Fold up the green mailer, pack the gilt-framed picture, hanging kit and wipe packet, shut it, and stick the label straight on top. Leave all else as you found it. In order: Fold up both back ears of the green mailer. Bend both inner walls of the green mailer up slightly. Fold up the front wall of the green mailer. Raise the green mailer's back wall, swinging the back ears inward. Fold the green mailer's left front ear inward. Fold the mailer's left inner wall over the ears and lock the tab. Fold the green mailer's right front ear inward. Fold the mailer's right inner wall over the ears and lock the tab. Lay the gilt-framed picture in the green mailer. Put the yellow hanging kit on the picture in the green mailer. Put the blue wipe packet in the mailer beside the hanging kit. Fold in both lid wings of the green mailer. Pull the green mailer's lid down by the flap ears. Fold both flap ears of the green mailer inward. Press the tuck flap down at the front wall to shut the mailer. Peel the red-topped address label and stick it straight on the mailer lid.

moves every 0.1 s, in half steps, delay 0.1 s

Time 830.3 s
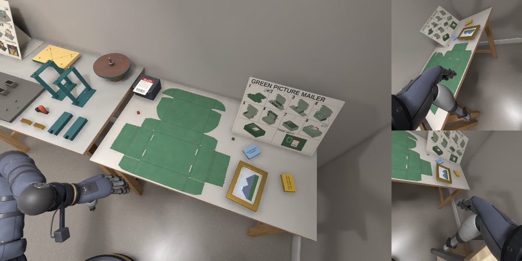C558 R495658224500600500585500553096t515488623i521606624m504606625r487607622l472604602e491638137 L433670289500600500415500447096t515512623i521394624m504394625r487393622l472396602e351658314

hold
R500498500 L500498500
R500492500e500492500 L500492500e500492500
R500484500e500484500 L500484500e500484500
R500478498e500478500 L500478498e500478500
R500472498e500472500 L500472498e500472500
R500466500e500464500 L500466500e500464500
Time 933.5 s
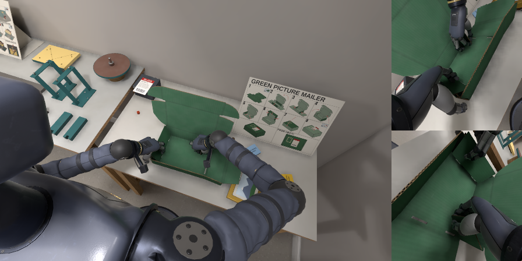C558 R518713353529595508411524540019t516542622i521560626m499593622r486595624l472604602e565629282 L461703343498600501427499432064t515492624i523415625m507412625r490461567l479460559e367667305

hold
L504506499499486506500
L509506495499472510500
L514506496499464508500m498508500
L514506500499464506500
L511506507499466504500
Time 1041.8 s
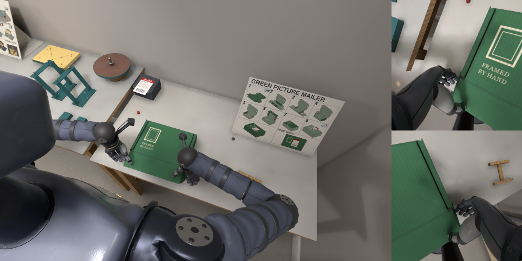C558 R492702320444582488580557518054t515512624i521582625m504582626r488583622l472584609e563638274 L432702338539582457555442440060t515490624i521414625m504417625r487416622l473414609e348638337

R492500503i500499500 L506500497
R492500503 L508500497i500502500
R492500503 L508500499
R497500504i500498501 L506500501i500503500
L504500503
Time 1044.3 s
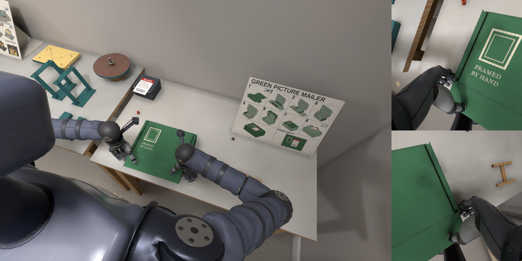C558 R490702324444582488580557518055t515512624i521582626m504582626r488583622l472584609e560639277 L436702340539582458555442440059t514490625i521416625m504417625r487416622l472413609e351640338

R504500499 L496500503
R504500499 L496500503
R506500499i500499500 L496500503
R506500499 L496500503
R504500499 L496500503
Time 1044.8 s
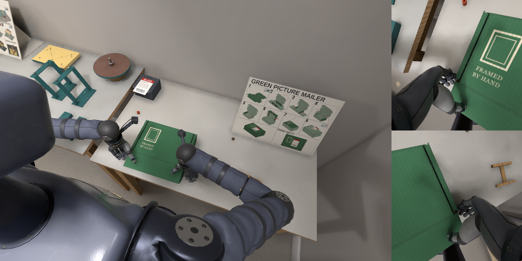C558 R491702323444582488580557518055t515512624i521582626m504582626r488583622l472584609e561639277 L435702341539582457555442440059t514490625i521416625m504417625r487416622l472413609e351639338

R504500499 L496500503
R504500499 L496502503
R504500499 L496502503
R504500499 L496500503
R504502499i501499500 L496500503
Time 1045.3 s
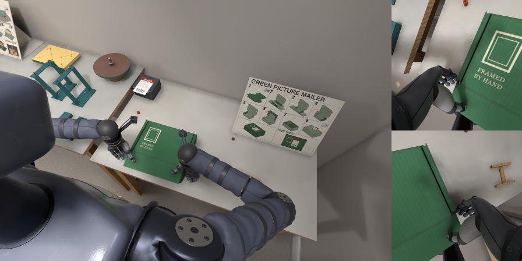C558 R492702323444582488580557518055t515512624i521582626m504582626r488583622l472584609e562638276 L434702341539582457555442440059t514490625i521416625m504417625r487416622l472413609e350638338

hold
R502500502 L498500500
hold
hold
hold
R499500494i500500499 L499498494i500499500
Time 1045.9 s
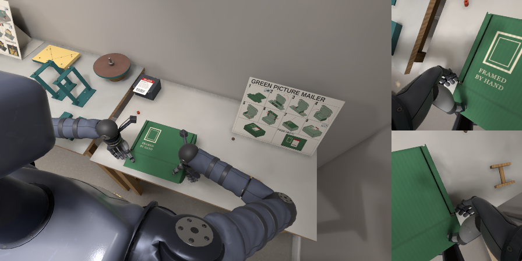C558 R492702323444582488580557518055t515511624i521581626m504582626r488583622l472584609e562638276 L433702342539582458555442440059t514490625i521416625m504417625r487416622l472413609e349638338

R497498490 L497498490
R496498486 L496498488
R494498489i499500500e504496501 L496498488i500501500
R495498491 L499498490
R494498497 L503500492
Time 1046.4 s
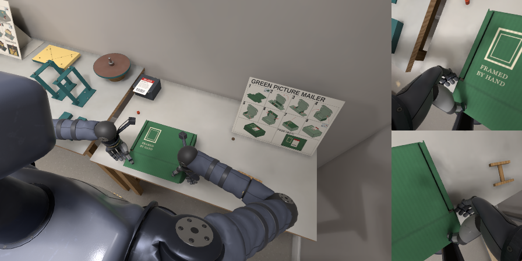C558 R492702321444582488580557518055t515512624i521582625m504582626r488583622l472584609e562638275 L433701339539582458555442440059t514490625i521415625m504417625r487416622l472413609e348638337

R492500497498500500500i500499501 L505500493
R492502499 L507500495i500502500
R496502503 L506500499
R501502506 L505502505
R501502508 L503502508
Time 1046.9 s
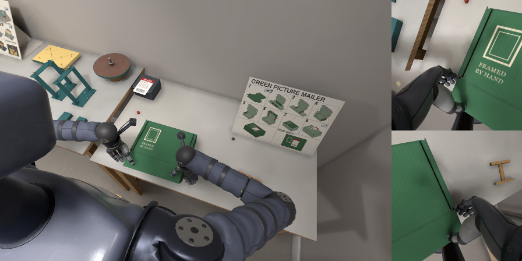C558 R490702321444582487580557518055t515512624i521582626m504582626r488583622l472584609e562638276 L434702338539582457555442440059t514490625i521415625m504417625r487416622l472413609e349639337

R501502508i501499500 L503502508
L503502506
R499500504
L504500501
R496500503
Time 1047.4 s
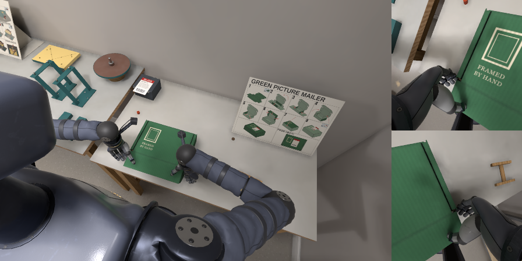C558 R490702322444582487580557518055t515512624i521582626m504582626r488583622l472584609e561638277 L434702340539582457555442440059t514490625i521416625m504417625r487416622l472413609e350639337

L504500501i500501501
R499500504
R499500504i500499499 L504500499
Li500501500e503496506
R498500502 L504500499
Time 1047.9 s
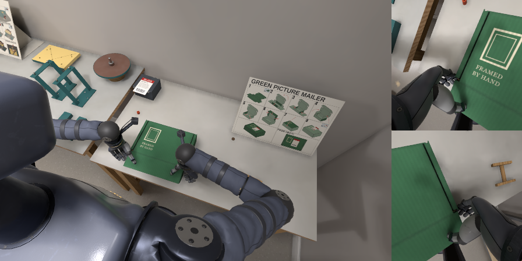C558 R490702323444582487580557518055t515512624i521582625m504582626r488583622l472584609e561638277 L435702340539582458555442440059t514490625i521416626m504417625r487416622l472413609e351640338

R498500502t501500500 L502500502i500501499
R496500503 L502500502
L504500501
R498500502i500499501
hold
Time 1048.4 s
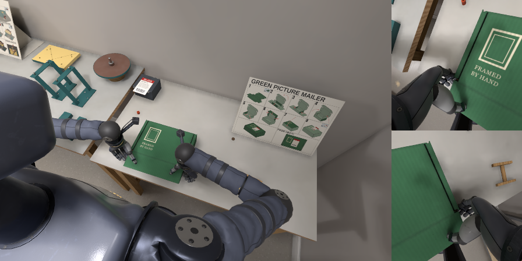C558 R489702323444582487580557518055t515512624i521582625m504582626r488583622l472584609e560639278 L436702340539582457555442440059t514490625i521416625m504417625r487416622l472413609e352640339

L500500500i501500500
Ri501499500
hold
R502502500 L498500500
L496500501
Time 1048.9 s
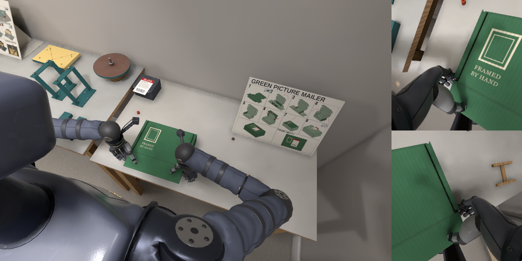C558 R490702324444582487580557518055t515511624i521582626m504582626r488583622l472584609e560639278 L436702340539582458555442440059t514490625i521416625m504417625r487416622l472413609e351639339

R504500499 L494500501
R506500497 L494500503
L494500503
R504500497t499502501 L496500501
R504500499 L496500501
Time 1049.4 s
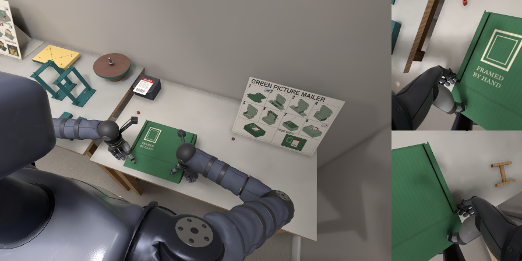C558 R491702323444582487580557518056t516511625i522582626m504582626r488583622l472584609e561638277 L434702340539582457555442440059t514490625i521416625m504417625r487416622l472413609e350639338

R504500499t499502500i499500500 L496500501
R504502499504500499500 L496500501504500499500
R502502500508500499500t500503499i500497499m500498499r500493500l500494500 L498502500506500499500i500501501
R500502498508500497500t501506499i500496499 L500502500508500497500
R500502500508500497500t501507500i500495500m500497500l500494500 L502502500508500497500i499501500
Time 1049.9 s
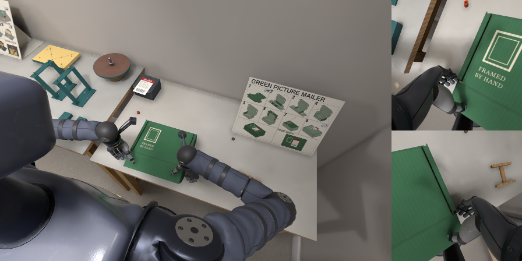C558 R491703323445583490580556520053t515512624i521580625m504580625r488577622l472579609e562638275 L434702341540583461555444438059t514490625i521416626m504417625r487416622l472413609e349639337

Rt500507500i500495500m500497500r500496500l500496500
Rt500505500i500496500
R500502500t500504500i501497500
Rt500502500i501498500 L500500500t501500499
Li501500500
Rt500501500i500499500m500501500
hold
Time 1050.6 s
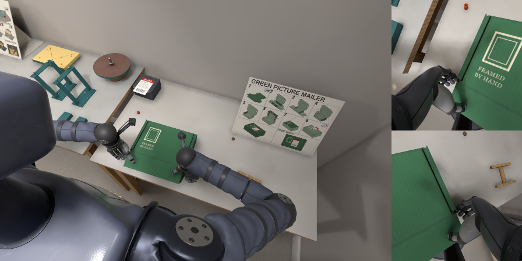C558 R491703323445583492581555521052t515512625i521579625m504578625r488573622l472576609e562638275 L434702341540583462554445437059t515490624i521416625m504417625r487416622l472413609e349639337

hold
Rt500501500 L502500500
L504500499
hold
L504500499
hold
Rt500501500 L504500499
